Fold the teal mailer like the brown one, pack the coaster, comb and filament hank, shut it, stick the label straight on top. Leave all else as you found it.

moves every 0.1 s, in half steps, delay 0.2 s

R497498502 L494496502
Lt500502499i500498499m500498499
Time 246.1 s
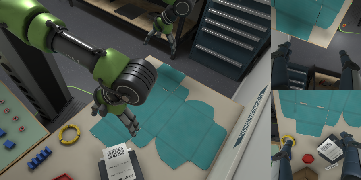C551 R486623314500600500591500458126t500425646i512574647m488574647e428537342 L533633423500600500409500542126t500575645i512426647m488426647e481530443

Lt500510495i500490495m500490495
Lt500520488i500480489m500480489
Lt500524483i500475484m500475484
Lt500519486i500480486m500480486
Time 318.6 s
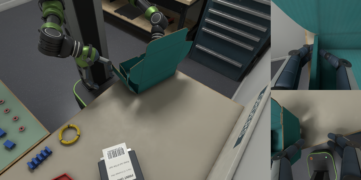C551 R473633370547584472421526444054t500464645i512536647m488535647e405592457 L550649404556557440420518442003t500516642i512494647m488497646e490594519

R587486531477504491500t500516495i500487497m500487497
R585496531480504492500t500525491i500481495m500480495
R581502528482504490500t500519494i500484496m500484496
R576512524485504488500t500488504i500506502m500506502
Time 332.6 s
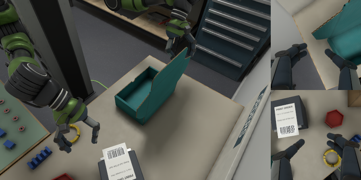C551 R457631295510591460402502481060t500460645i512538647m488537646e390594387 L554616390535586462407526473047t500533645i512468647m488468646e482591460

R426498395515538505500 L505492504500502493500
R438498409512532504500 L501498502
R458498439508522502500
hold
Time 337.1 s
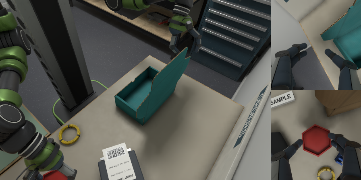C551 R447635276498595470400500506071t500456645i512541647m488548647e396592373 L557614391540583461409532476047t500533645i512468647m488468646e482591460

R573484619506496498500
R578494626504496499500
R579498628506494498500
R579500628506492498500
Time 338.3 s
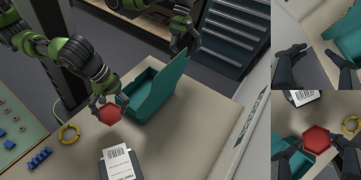C551 R484631333502597478400501494071t500456645i512541647m488548647e393594387 L557614391540583461409532476047t500533645i512468647m488468646e482591460

R609500601507494500500
R611498600507496500500
R612498599507498500500
R611498600507498500500
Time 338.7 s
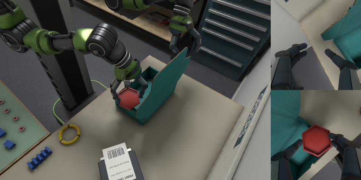C551 R502631349503598481400501490071t500456645i512541647m488548647e402593385 L557614391540583461409532476047t500533645i512468647m488468646e482591460

R606498596507500500500
R595498586507500503500
R573498567506500501500
R544498541
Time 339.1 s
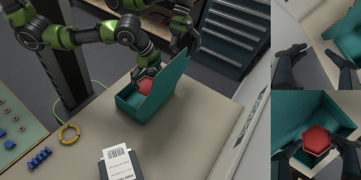C551 R519631365502599485400500490071t500456645i512541647m488548647e416590385 L557614391540583461409532476047t500533645i512468647m488468646e482591460

hold
hold
hold
hold
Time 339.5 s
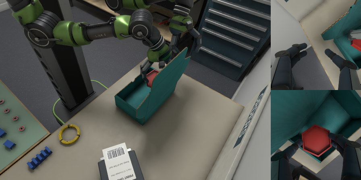C551 R525631370501599486400500490071t500456645i512541647m488548647e422588386 L557614391540583461409532476047t500533645i512468647m488468646e482591460

hold
hold
R497498499
R496498498
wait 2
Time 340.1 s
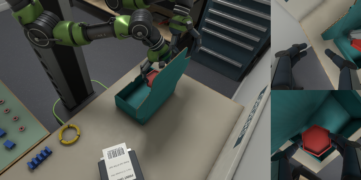C551 R525631370501599487401500490071t500456645i512541647m488548647e421588386 L557614391540583461409532476047t500533645i512468647m488468646e482591460

hold
hold
R496520498500506500500
R498542497500512500500
R496562498
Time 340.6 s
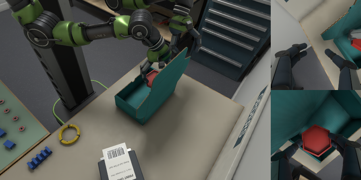C551 R525632369501599487400500490071t500456645i512541647m488548647e421588386 L557614391540583461409532476047t500533645i512468647m488468646e482591460

R497570499
R497566499
R497560499
R497552499
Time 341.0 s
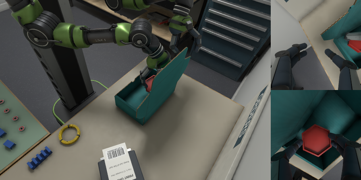C551 R525642369500599487400500495071t500456645i512541647m488548647e421588386 L557614391540583461409532476047t500533645i512468647m488468646e482591460

R497542499
R498528501
hold
hold
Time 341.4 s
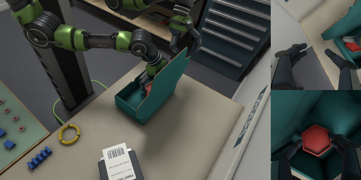C551 R525649369501599486400500495071t500456645i512541647m488548647e421588386 L557614391540583461409532476047t500533645i512468647m488468646e482591460

R497502499
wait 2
Rt500506500i500497500m500493500
Rt500501500i500500501m500500501
Rt500498500i500502500m500502500
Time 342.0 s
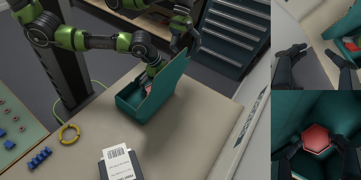C551 R525650369500599486400500495071t500456645i512541647m488547647e421588386 L557614391540583461409532476047t500533645i512468647m488468646e482591460

Rt500497500i500503500m500503500
Rt500495500i500504500m500505500
Rt500492500i500510500m500507500
Rt500494500i500510500m500503500
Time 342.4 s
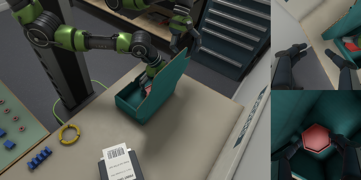C551 R525650369500599486400500495075t500454645i512543647m488549647e421588386 L557614391540583461409532476047t500533645i512468647m488468646e482591460

Ri500506499m500499499
hold
Rm500499500
R498482501
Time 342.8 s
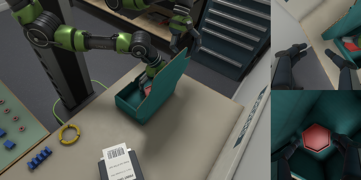C551 R525650369501599486400500495087t500448645i512551646m488551646e421588386 L557614391540583461409532476047t500533645i512468647m488468646e482591460

R498452501
R493420497
R487400492500502500500
R465406473499504498500
R436432446499508498500
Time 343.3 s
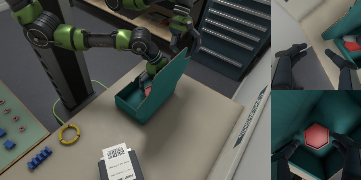C551 R525643369501599486400500495087t500448645i512552646m488552647e420589386 L557614391540583461409532476047t500533645i512468647m488468646e482591460

R411462422499512498500
R395482409499514498500
R390490402499516498500
R388494401499516498500
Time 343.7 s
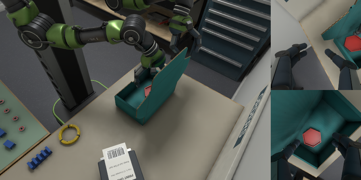C551 R515632360501599486400501500087t500448645i512552646m488552647e411591385 L557614391540583461408532476047t500533645i512468647m488468646e482591460

R388496401499518498500
R387496404500518500500
R386498407500520500500
R383498412500522500500
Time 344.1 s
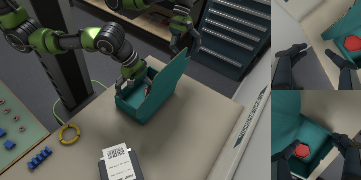C551 R498632344501599486400503509087t500448645i512552646m488552647e399594385 L557614391540583461409532476047t500533645i512468647m488468646e482591460

R379498417498522501500
R375498422499522503500
R372500426499524503500
R370502430501526504500
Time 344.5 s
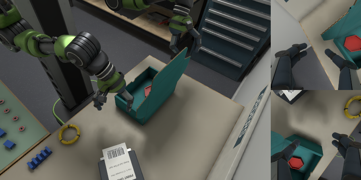C551 R479631330500599486402503520087t500448645i512552646m488552647e390594389 L557614391540583461409532476047t500533645i512468647m488468646e482591460

R370502430501526502500
R370500430501526502500
R370500430501528502500
R369500431501530502500
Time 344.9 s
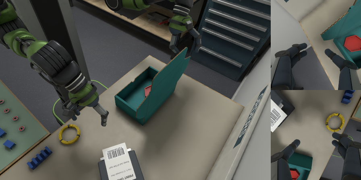C551 R459632318497599487406502533087t500448645i512552646m488552647e385594394 L557614391540583461409532476047t500533645i512468647m488468646e482591460

R370502432501530502500
R370502432501530502500
R376500435499528503500
R388500439499526503500
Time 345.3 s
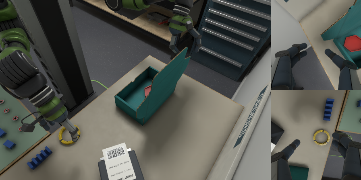C551 R438632307495599489412501548087t500448645i512552646m488552647e385594396 L557614391540583461409532476047t500533645i512468647m488468646e482591460

R413500454499520503500
R446500473
hold
hold
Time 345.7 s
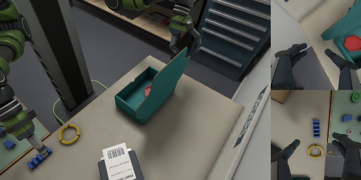C551 R421632298493599490420500559087t500448645i512552646m488552647e387594395 L557614391540583461409532476047t500533645i512468647m488468646e482591460

hold
hold
hold
hold
R501498502
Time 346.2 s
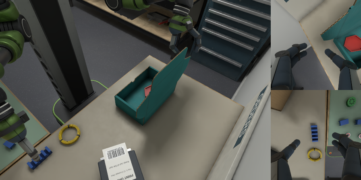C551 R419632297492599490420500560087t500448645i512552646m488552647e387594395 L557614391540583461409532476047t500533645i512468647m488468646e482591460

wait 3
R501532502t500505500i500495500m500496500
R504562499t500513500i500487500m500488500
R504588499
R504592499t500513500i500487500m500488500
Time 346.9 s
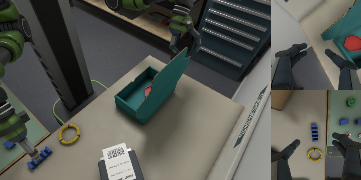C551 R420633297492599490420500560086t500448645i512551646m488552647e387594395 L557614391540583461409532476047t500533645i512468647m488468646e482591460

R503588501t500505500i500495500m500489500
R501578502t500505500i500495500m500495500
R499552503t500504500i500495500m500495500
Rt500503500i500498500m500499500
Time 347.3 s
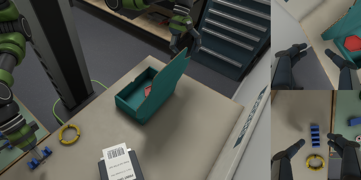C551 R421649297492599490420500560057t500462645i512537646m488536647e387594396 L557614391540583461409532476047t500533645i512468647m488468646e482591460

Rt500507499i500495499m500495499
Rt500501500i500499500m500498500
R498502501t500505500i500496500m500495500
Rt500498501i500500501m500499501
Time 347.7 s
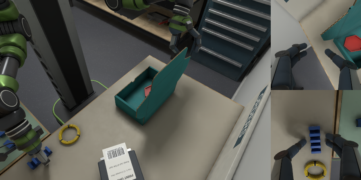C551 R421653297492599490420500560048t500468645i512533646m488534646e387594396 L557614391540583461409532476047t500533645i512468647m488468646e482591460

Rt500507500i500493500m500492500
Rt500512500i500489500m500488500
Ri500488500
Rt500511500i500488500m500488500
Rt500505500i500495500m500488500
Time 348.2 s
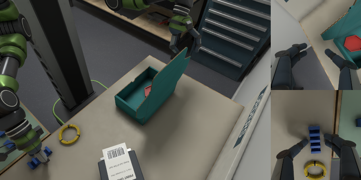C551 R421653297492599490420500560034t500476645i512525646m488528646e387594396 L557614391540583461409532476047t500533645i512468647m488468646e482591460

Rt500501500i500499500m500499500
Rt500505498i500496498m500498499
Rt500510496i500493497m500496498
R498486501t500511495i500492497m500494498
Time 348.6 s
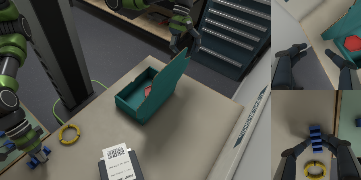C551 R421653297492599490420500560025t500480646i512521647m488523647e387594396 L557614391540583461409532476047t500533645i512468647m488468646e482591460

R498458501t500511496i500491497m500492498
R498426501t500509497i500490497
R501400502
R514394510502498499500
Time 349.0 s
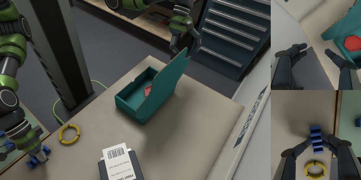C551 R421650297492599490420500560023t500482644i512521646m488523646e387594396 L557614391540583461409532476047t500533645i512468647m488468646e482591460

R539400522502492499500t500506498i500493498m500495499
R567424540502484499500
R593454554499476498500
R609478565499472498500
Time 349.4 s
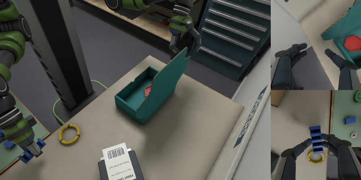C551 R424634298493599490419500559023t500482645i512521646m488523646e387594395 L557614391540583461409532476047t500533645i512468647m488468646e482591460

R617492569499470498500
R620498570499470498500t500507498i500492498m500494499
R620500570499468498500t500508497i500491497m500493498
R621500569499468498500t500509497i500490497m500492498
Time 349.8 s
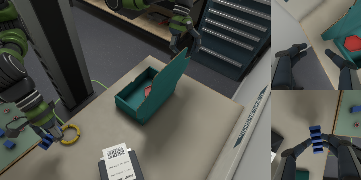C551 R439631307494599489412501548023t500482645i512521646m488523646e385594395 L557614391540583461409532476047t500533645i512468647m488468646e482591460

R620500570499470498500
R623500570499472498500
R621500571499474498500
R619500572501474497500
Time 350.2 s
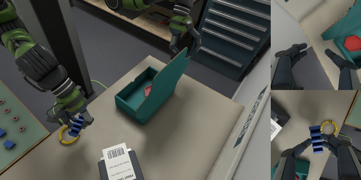C551 R458631317496599487405501532023t500482645i512520646m488523646e386594392 L557614391540583461409532476047t500533645i512468647m488468646e482591460

R618498574499474496500
R615498577499474496500
R611500582501476497500
R607500587499478498500
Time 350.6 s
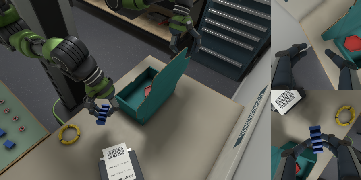C551 R480631330499599486401502516023t500482645i512520646m488523646e393594387 L557614391540583461409532476047t500533645i512468647m488468646e482591460

R605498591499478498500
R603498595500478500500t500508498i500492498m500494499
R603498595502480499500t500509497i500491497m500493498
R603498595503480501500t500508498i500492498m500494499
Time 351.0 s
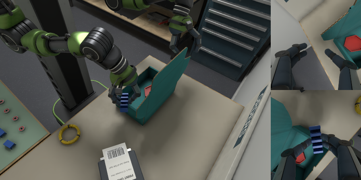C551 R498631344502599485400502504023t500482645i512520646m488523646e402593385 L557614391540583461409532476047t500533645i512468647m488468646e482591460

R602498593501482502500t500509497i500491497m500493498
R596498588501484502500
R586498580501486502500t500510497
R565498563500490500500
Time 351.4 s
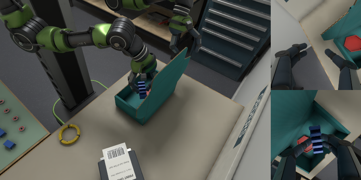C551 R515631359502599486400501493023t500482645i512520646m488523646e414590385 L557614391540583461409532476047t500533645i512468647m488468646e482591460

R540498539
Rt500506498i500493498m500495499
R503498505502498499500
hold
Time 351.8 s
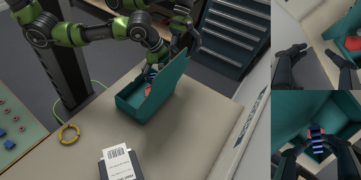C551 R525631368502599486401500488022t500482645i512520646m488523646e421588386 L557614391540583461409532476047t500533645i512468647m488468646e482591460

hold
hold
hold
hold
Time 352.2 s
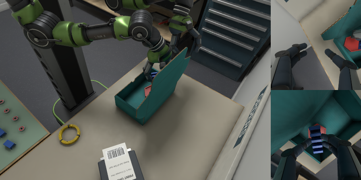C551 R525631368502599487401500487023t500481645i512520646m488523646e422588385 L557614391540583461409532476047t500533645i512468647m488468646e482591460

R496498501
R494498499
hold
hold
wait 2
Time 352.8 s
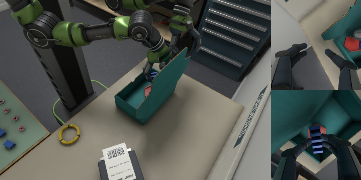C551 R525631368502599487401500487023t500481645i512520646m488523646e421588385 L557614391540583461409532476047t500533645i512468647m488468646e482591460

R497526502
R496554505498500501500
R494576506
R495578503
R496570501
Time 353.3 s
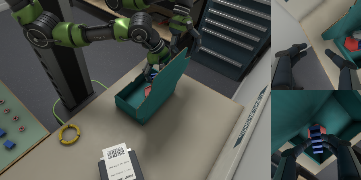C551 R525636369502599486401500487023t500481645i512520646m488523646e421588386 L557614391540583461409532476047t500533645i512468647m488468646e482591460

R497558499
R497538499
hold
hold
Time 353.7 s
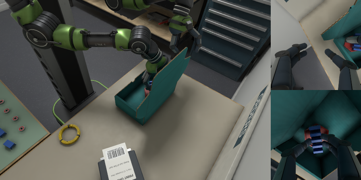C551 R525647369501599486401500487023t500481645i512520646m488523646e421588386 L557614391540583461409532476047t500533645i512468647m488468646e482591460

hold
hold
Rt500505499i500495499m500496499
Rt500502500i500498500m500499500
Rt500499500i500501500m500501500
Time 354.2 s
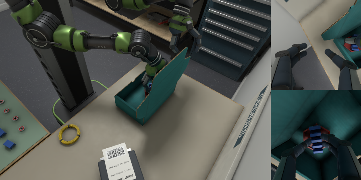C551 R525649369502599486401500487023t500481645i512520646m488523646e420588386 L557614391540583461409532476047t500533645i512468647m488468646e482591460

Rt500498500i500502500m500502500
Rt500497500i500503500m500504500
Rt500496500i500504500m500505500
Rt500487500i500512500m500512500
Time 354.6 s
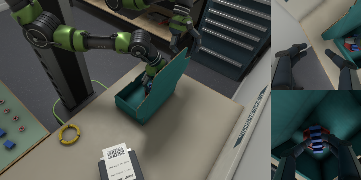C551 R525649369502599486401500487027t500479646i512522647m488525647e420588386 L557614391540583461409532476047t500533645i512468647m488468646e482591460

Rt500479500i500519500m500519500
Rt500481500i500517500m500515500
Rm500508500
hold
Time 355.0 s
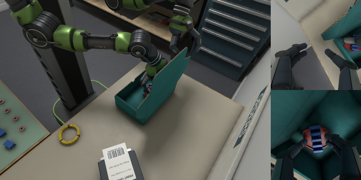C551 R525649369502599486401500487061t500461646i512538647m488541647e420588386 L557614391540583461409532476047t500533645i512468647m488468646e482591460

hold
R498494501
R498468501
R497440499
R487414492500498500500
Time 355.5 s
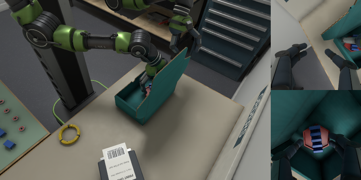C551 R525649369502599486401500487069t500456646i512542647m488543647e420588386 L557614391540583461409532476047t500533645i512468647m488468646e482591460

R475406480499494503500
R447424456500490507500
R425452432499484510500
R404478415499480513500
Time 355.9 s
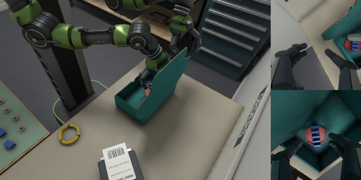C551 R523636367502599486401499485069t500456646i512542647m488543647e419589385 L557614391540583461409532476047t500533645i512468647m488468646e482591460

R396490408499478513500
R394494407498478511500
R394496407499480510500
R392496408500480507500
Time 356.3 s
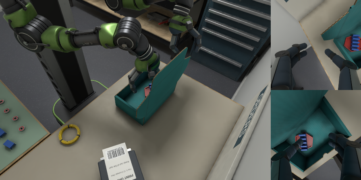C551 R508632354497599485403493475069t500456646i512542647m488543647e411591383 L557614391540583461408532476047t500533645i512468647m488468646e482591460

R392496408502480506500
R386498414502478506500
R380498423502478503500
R373500437503478501500
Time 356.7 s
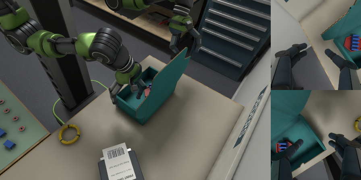C551 R494631341495599485407490466069t500456646i512542647m488543647e404592382 L557614391540583461409532476047t500533645i512468647m488468646e482591460

R368500448503478498500
R363500456505480497500
R361500460504482495500
R362502461504484492500
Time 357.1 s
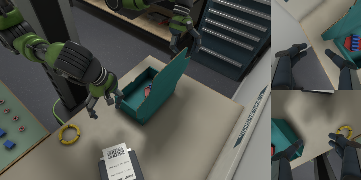C551 R472631329497599486412491453069t500456646i512542647m488543647e394594385 L557614391540583461409532476047t500533645i512468647m488468646e482591460

R365502462503488491500
R374502465504490488500
R392502470503492491500
R427502481503496493500
